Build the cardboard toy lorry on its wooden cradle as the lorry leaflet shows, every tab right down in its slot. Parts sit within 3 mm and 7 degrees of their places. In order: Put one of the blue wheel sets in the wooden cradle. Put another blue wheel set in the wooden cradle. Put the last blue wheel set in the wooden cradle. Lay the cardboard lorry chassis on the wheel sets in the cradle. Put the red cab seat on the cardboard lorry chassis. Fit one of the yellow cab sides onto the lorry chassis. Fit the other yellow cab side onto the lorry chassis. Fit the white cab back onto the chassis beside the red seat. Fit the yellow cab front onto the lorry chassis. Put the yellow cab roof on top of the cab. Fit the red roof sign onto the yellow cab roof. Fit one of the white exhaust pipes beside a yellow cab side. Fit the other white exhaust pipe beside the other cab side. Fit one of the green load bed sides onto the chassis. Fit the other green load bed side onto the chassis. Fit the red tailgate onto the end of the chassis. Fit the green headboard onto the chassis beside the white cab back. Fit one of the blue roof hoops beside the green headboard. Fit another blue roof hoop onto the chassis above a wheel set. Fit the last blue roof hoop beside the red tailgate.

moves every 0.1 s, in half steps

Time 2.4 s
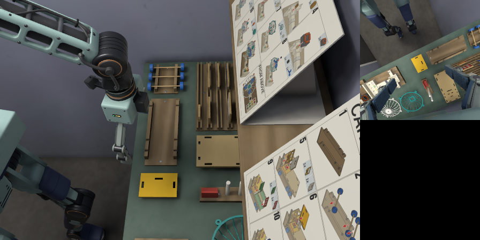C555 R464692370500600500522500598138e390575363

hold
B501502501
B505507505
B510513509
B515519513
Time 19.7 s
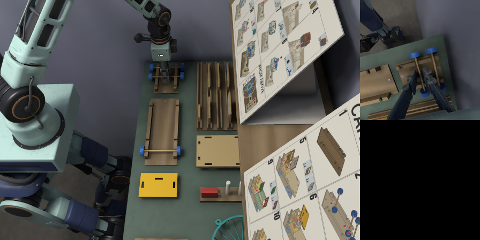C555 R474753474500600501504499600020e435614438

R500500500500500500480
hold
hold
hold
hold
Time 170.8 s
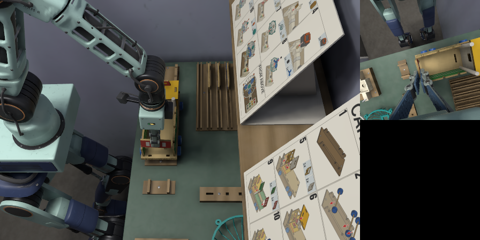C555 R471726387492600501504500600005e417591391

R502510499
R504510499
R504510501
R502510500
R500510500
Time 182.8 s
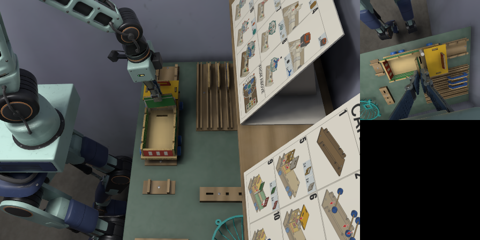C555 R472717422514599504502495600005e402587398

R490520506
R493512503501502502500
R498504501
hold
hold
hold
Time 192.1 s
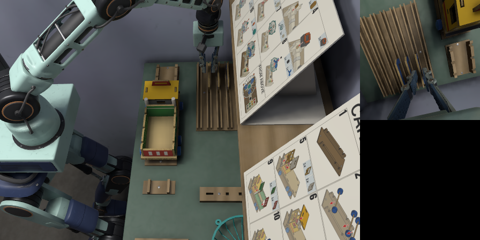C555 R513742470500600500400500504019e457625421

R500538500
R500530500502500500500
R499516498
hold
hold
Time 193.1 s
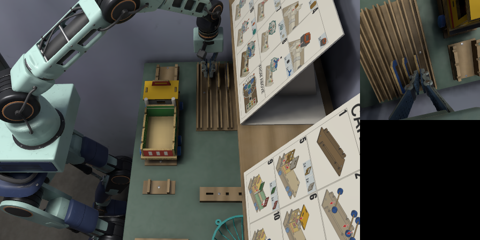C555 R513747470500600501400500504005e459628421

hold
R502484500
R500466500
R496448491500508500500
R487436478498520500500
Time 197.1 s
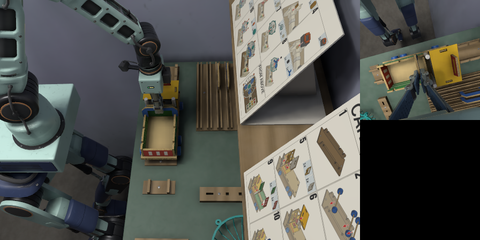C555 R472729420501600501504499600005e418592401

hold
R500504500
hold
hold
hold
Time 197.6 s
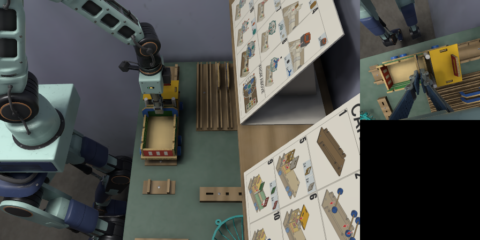C555 R472729420501600501504499600005e418592401

R500500500
hold
hold
hold
R500500500500500500510
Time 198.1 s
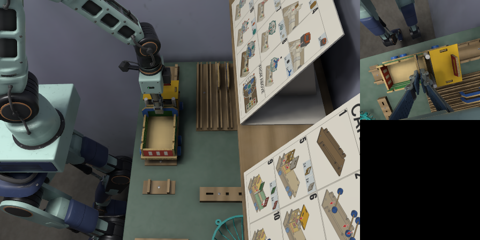C555 R472729420501600501504499600005e418592401

R500500500500500500507
hold
hold
hold
hold
R500488500
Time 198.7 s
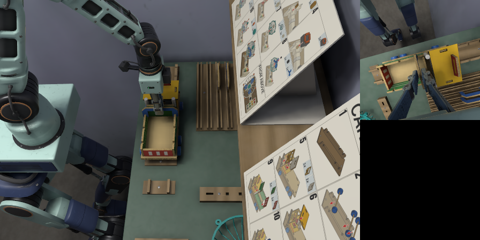C555 R472729420501600501504499600013e418592401

R500474500
R502462500500498500500
R505458505500492500500
R518466519500482500500
R535480535499472498500
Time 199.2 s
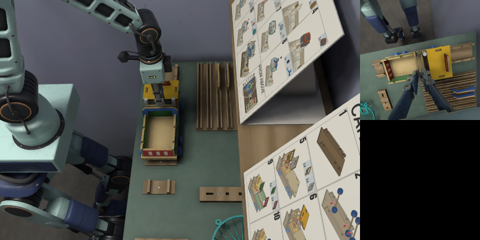C555 R475719422502600501494499600013e413590400

R553494553499458498500
R559504563499446498503
R566510569499440496500
R568514571497438495505
R568520571497438495500
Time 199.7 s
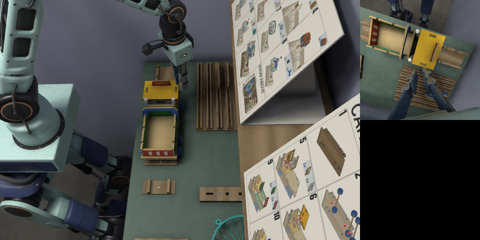C555 R492721440504600500444503583018e427596406

R569526574497434495500
R566530569497436495500
R566530571499438494500
R566532571497438493500
R566532569497438493500
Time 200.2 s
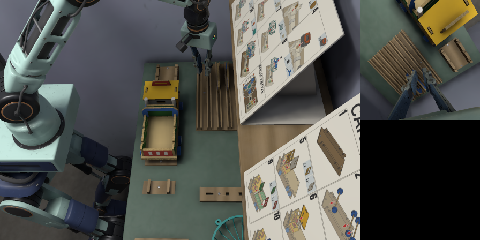C555 R510730459507600499407507537018e445610414

R563532566497444495500
R554532558497450495500
R537534537499466496500
R521534517499482496500
R509524506
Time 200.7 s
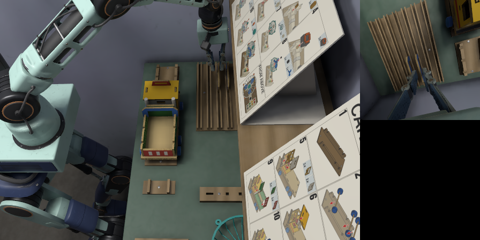C555 R521738470510600500401510505018e456624420

R503514503500498498500
hold
hold
R500500500
hold
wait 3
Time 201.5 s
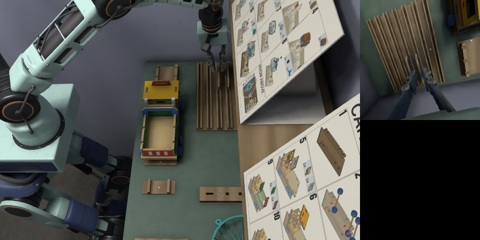C555 R521739470510599500401510505018e457625421

R502510500
R502522500
R504528501500498500500
R502526500
R502522499
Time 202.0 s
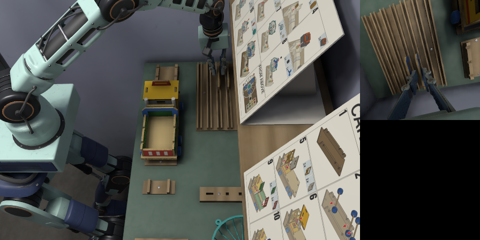C555 R522745470510599500401510504018e458628422

R502516500
R502510500
hold
hold
R500498500500500500482
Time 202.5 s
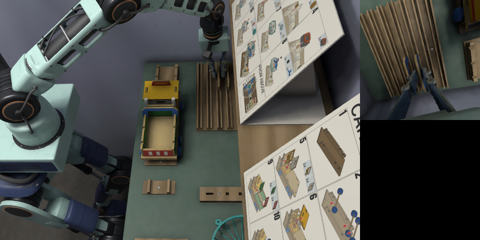C555 R522747470510599500401510504018e459629422

hold
R500500500
hold
hold
hold
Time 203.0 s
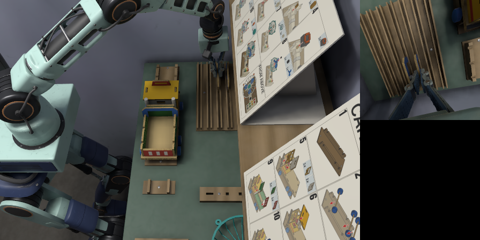C555 R521747470510600500401510504005e459629422

R504486499
R504470499500502498500
R499452494500506498500
R490444483500512498500
R470444460502526500500
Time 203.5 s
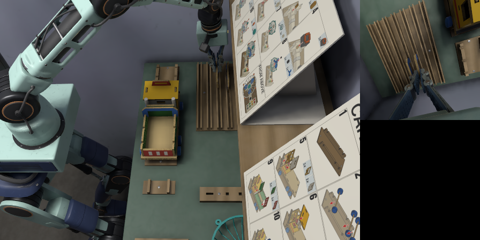C555 R520737467511599500401510511005e456623420

R457446437504540501500
R451442419503550503500
R452442413503554505500
R452442413503556507500
R450444413500558508500
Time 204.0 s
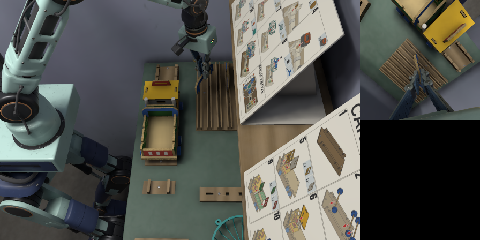C555 R507721445509600499418507556005e440604409

R447446410500560508500
R445454411503560507500
R435466409503562505500
R426482411503564505500
R420500418503562507500
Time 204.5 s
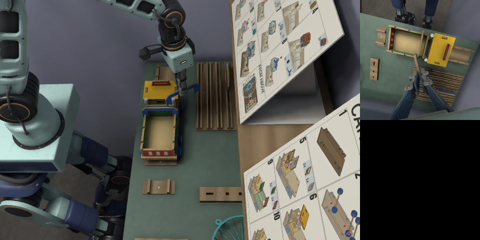C555 R489712422504600500462502592005e420592400

R419514424503560507500
R422526431501554504500
R434534441501546504500
R457536463501530504500
R480534481500516502500
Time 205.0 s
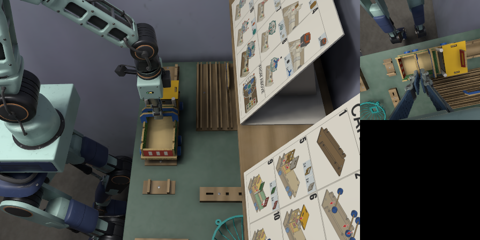C555 R473720407501600501501499600005e410589396

R492526492
R497514497500504500500
R498506500500502500500
hold
hold
hold
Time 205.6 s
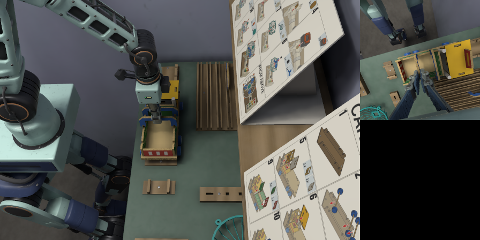C555 R472723406501600500504500600005e412589396

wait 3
R500502500
R500506500
R500510500498500501500
R500512500
R500512500
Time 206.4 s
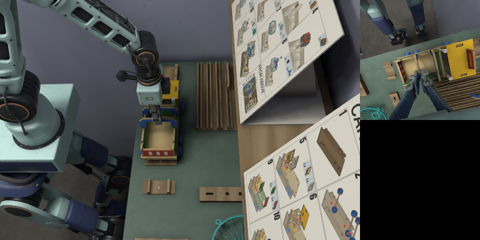C555 R472725406500600499504501600005e414590397

R500512500
R500510500
R500510500
R500510500
R500510500
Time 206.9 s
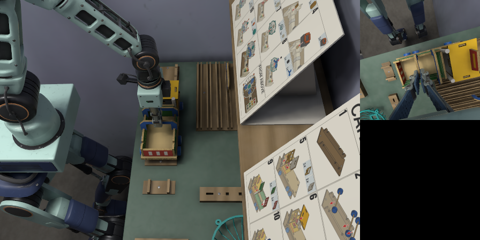C555 R472728406500600499504501600005e416591397

R500508500
R500506500
R500504500
hold
hold
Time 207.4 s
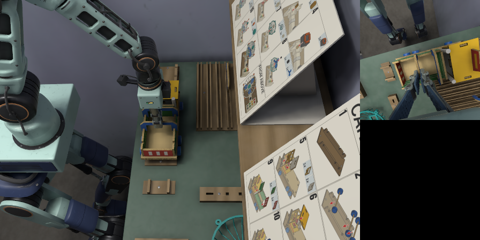C555 R472729406500600499504501600005e417591397

R500502500500500500510
R500502500500500500507
R500502500
hold
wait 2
R500484500
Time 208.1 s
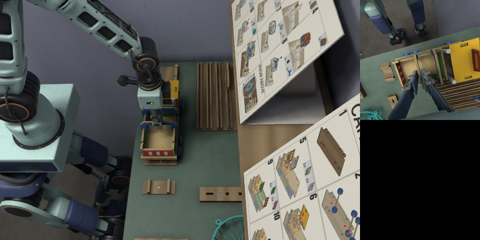C555 R472730406500600499504501600013e417591397

R500468500
R501458502500496500500
R508458510500492498500
R524468528500482498500
R541482546501468496500
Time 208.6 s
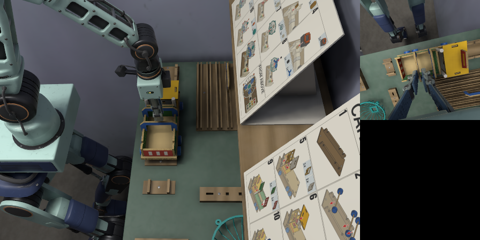C555 R474720409502600500497500600013e411589397

R560494567499454494500
R572502580498446491504
R576508587496440491500
R578514590496438491505
R576520589496438489500
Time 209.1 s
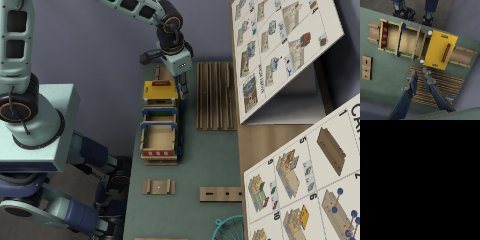C555 R493720430508600499449505586018e425595403

R576526589494436488500
R574530587493438488500
R576534589493438488500
R574534587491440488500
R574534587490440489500
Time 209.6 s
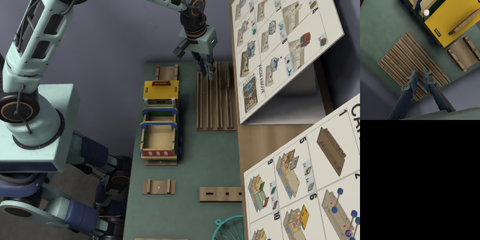C555 R513729454518598499411516542018e443608413

R570534580490444489500
R564534568492450490500
R547534546494466492500
R528534521497484495500
R515524508499492496500
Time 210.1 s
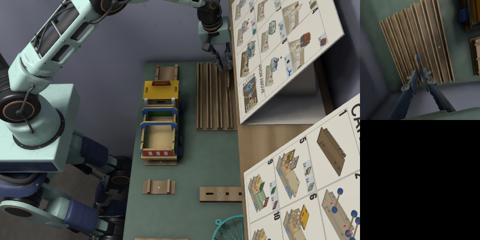C555 R528738469523597499403523506018e455623422

R507512504
R501504502
hold
hold
hold
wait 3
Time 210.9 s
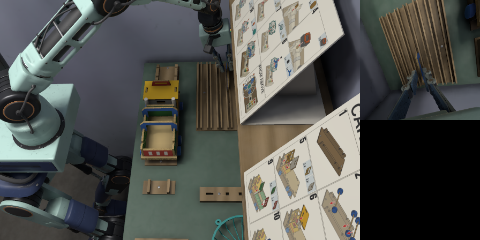C555 R528740470524597500403524504018e455624422

R502510499
R506522499
R506528499
R506526499
R506520499
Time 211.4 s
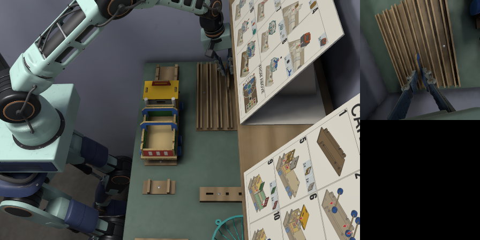C555 R530745470524597500403524504018e457627423

R504516501
R502508500
hold
R500500500
R500500500500500500489
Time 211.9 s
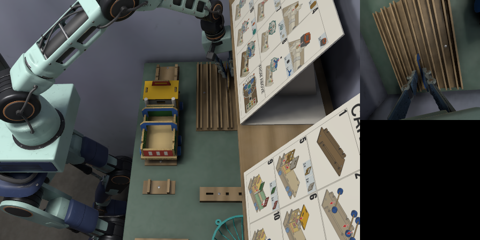C555 R530747470524597500403524504018e458628424

hold
hold
hold
hold
R502500500500500500497
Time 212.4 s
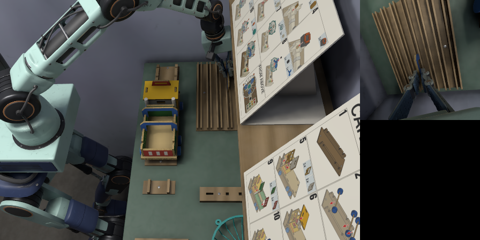C555 R530747470524597499403524504008e458629424

hold
hold
R500494500
R498490500
R500488500
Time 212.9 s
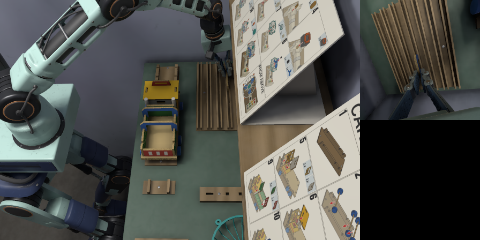C555 R529746470523597499403523504006e458628424

R502488499501500496500
R502490499
R502492499
R500494500
R500494500
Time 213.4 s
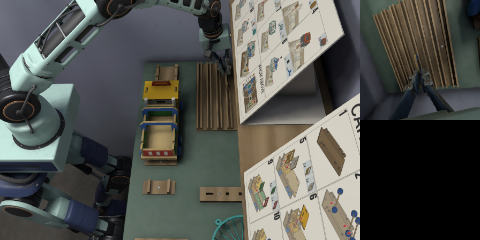C555 R528744470524597500403524504005e457626423

R500494500
R500492500
R496482499
R491468494500504500500
R481456477503512503500
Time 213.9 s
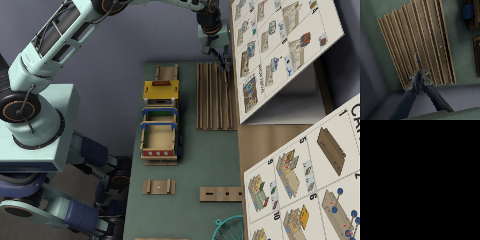C555 R527739469524597500403524506005e455623422

R467452455505522505500
R457450428507536506500
R449452410508546508500
R444452403508550508500
R443450401508552510500
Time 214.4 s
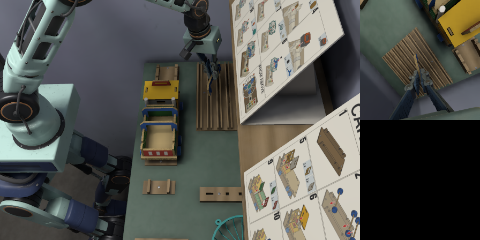C555 R514726448519598499412517543005e443607411

R443452402508554510500
R443456401506554512500
R439458400506554512500
R436462403506554512500
R431470406506556510500
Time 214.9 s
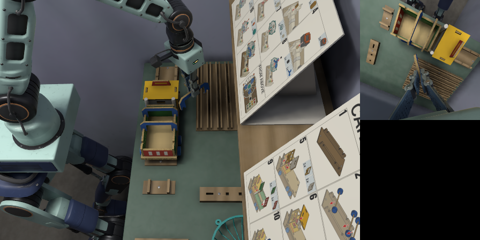C555 R498714421510599499443507582005e425594399

R424478404504558511500
R419492407504558511500
R416508409504558509500
R421524416502554509500
R430536428502546509500
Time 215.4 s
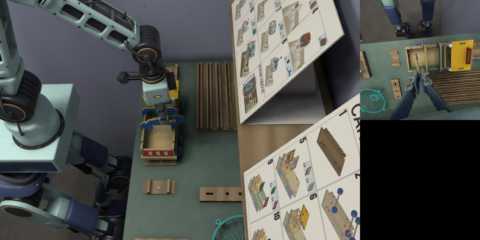C555 R476716398503600500491500600005e408588394

R456540453501532506500
R479538477499518504500
R492528492
R497516495498502501500
R499504498500502500500
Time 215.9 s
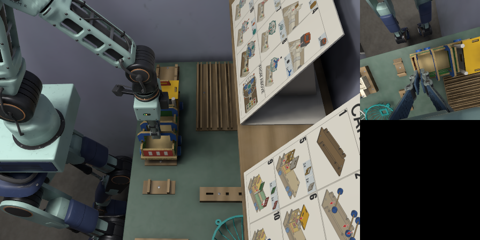C555 R472723392500600500504500600005e411589393

hold
R500500500
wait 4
R500502500498500500500
R500506500
R500508500498500501500
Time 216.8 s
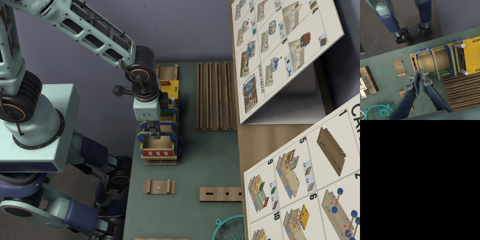C555 R471724392501600500504500600005e411589393

R500510500
R500510500
R500510500
R500510500
R500510500
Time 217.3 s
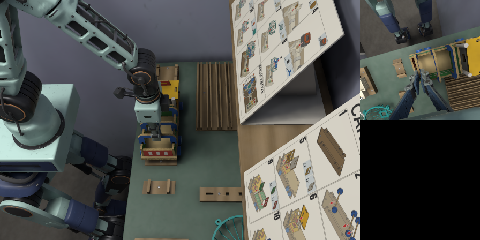C555 R472726392500600499504501600005e414590393

R500510500
R500510500
R500510500
R500508500
R500506500
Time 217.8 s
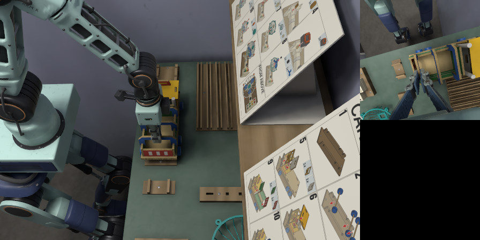C555 R472729392500600499504501600005e416591393

R500506500
hold
hold
hold
R500500500
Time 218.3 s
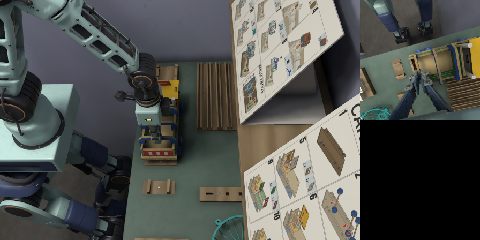C555 R472729392500600499504501600005e416591393

hold
hold
hold
R500500500500500500507
hold
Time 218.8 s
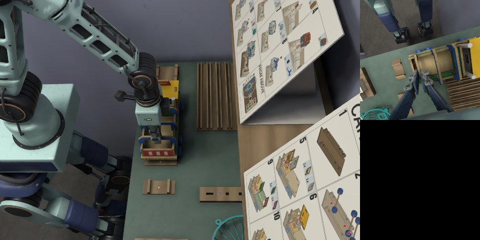C555 R471729392500600499504501600012e416591393

hold
hold
hold
hold
R500490500
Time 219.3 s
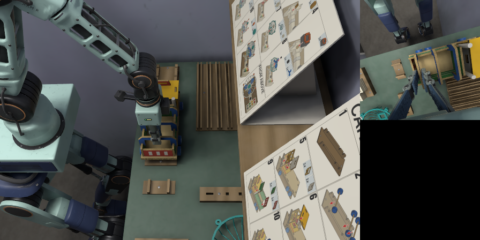C555 R471729392500600499504501600013e416591393

R500476500
R500460500
R500446500500500500509
R500436490
R500430475500500500515
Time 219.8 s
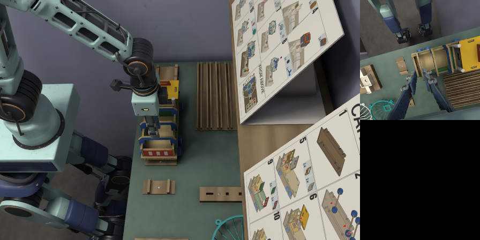C555 R471715391501600499504501600024e406588393

R498428465
R499432461
R499446467
R501462478
R501478488
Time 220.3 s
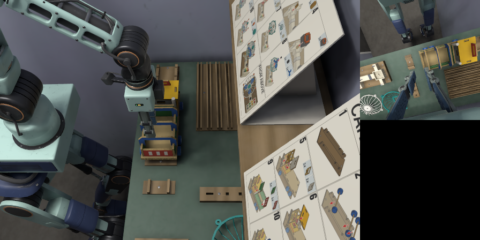C555 R471701383501600499504501600029e395586392

R501490494
hold
R500500498
hold
hold
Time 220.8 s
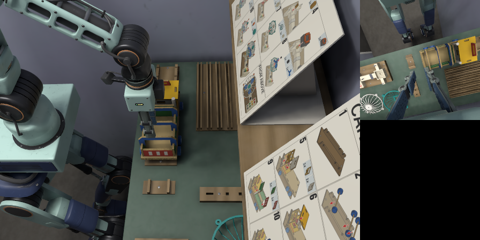C555 R471700382500600499504501600029e395586392

hold
hold
hold
hold
hold
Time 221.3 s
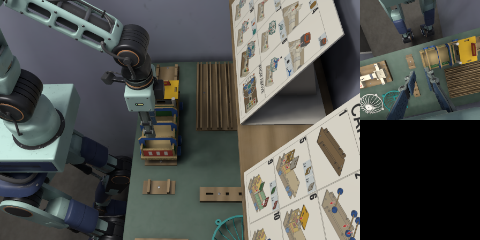C555 R471700382500600499504501600029e395586392

done
